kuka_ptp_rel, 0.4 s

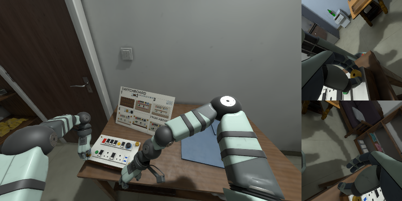R joints 113 29 67 132 31 -4 -82, 300 17 880, -1 0 -100, -12 99 0, 35, tips 13 16 105, 20 63 106, 5 63 105, -8 34 55. L joints 110 3 -10 58 -48 -88 -144, 498 244 846, 0 -1 -100, 100 -5 0, 16, tips 13 -28 104, 20 -54 105, 5 -58 105, -9 -35 48. Torso joints 663. Base. Camera 139 -21 1413, 78 -21 -59, -26 -97 0

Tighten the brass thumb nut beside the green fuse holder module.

R: PTP_REL {A1 0.03, A2 -0.11, A3 0.05, A4 -0.01, A5 0.02, A6 0.02, A7 0.11}
R: GRIP(34.5)
L: PTP_REL {A1 -1.10, A2 -11.13, A3 -16.62, A4 0.83, A5 -14.00, A6 8.08, A7 -10.27}
L: GRIP(2.6)
L: SET_thumb({thumb_x 1.5, thumb_y 11.5, thumb_z 3.9})
L: SET_index({index_x 1.3, index_y -9.1, index_z 2.2})
L: SET_middle({middle_x 0.1, middle_y -7.3, middle_z 2.7})
L: SET_ring({ring_x 0.0, ring_y 1.1, ring_z 1.2})
